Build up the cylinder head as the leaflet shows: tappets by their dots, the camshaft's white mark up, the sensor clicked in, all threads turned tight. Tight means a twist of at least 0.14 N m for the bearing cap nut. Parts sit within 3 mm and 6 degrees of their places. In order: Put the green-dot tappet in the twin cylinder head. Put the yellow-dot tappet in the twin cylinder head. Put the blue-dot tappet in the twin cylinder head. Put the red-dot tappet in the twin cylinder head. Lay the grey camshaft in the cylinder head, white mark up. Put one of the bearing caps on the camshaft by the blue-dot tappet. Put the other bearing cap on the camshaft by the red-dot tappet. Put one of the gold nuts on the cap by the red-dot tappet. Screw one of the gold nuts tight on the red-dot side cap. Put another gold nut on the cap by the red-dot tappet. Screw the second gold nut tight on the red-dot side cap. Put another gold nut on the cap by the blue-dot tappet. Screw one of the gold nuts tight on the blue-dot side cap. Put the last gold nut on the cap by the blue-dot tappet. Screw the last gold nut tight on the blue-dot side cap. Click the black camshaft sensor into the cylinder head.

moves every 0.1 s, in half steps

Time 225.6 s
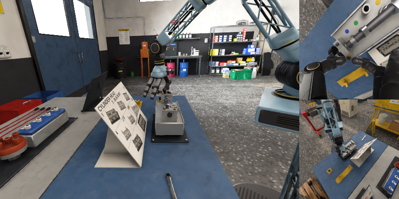C519 R517571489510600503434508426014t500480658i530622660m500517660r470624657e591432441

R502500499491400495500i500504496
R501500502489402496500
R500500500489402496500i500503497
R500500500489402496500e510500528
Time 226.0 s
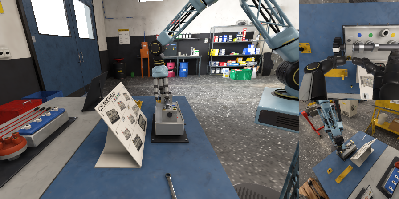C519 R517571489511599502499503400014t500480658i530621660m500517660r470624657e594432449

R502502499491402495500i500503497
R500506500489402496500i500504496
R500508500489406496500
R501504502493440498500i500503497
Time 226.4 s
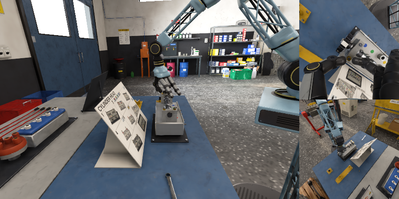C519 R517572489512599503561495421014t500480658i530621660m500517660r470624657e595433455

hold
R500500497500498500500
R500500500i500503497
Rt500502500i500504496m500498500
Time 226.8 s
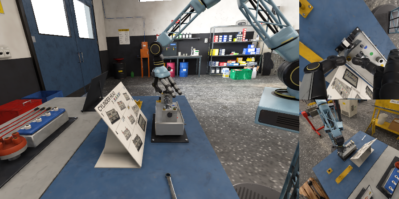C519 R517572489512599503564494423014t500480658i530620661m500517660r470624657e595433456

Rt500505500i500505496m500495500
Rm500495500
Rt500504500m500495500
Rt500504500m500495500
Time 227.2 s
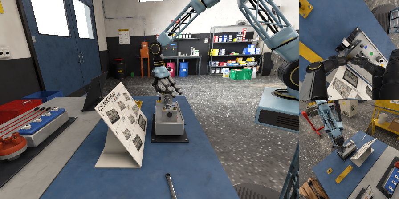C519 R517572489512599503564494423006t500484658i530623659m500513661r470624657e595433456

Rt500500499i500502498m500498498r500499501
R500500500500506500500t500501498i500498501m500496497r500497503
R500502500504538502500i500495504r500494505
R500502500510572502500t500503499i500495504m500495498r500493506
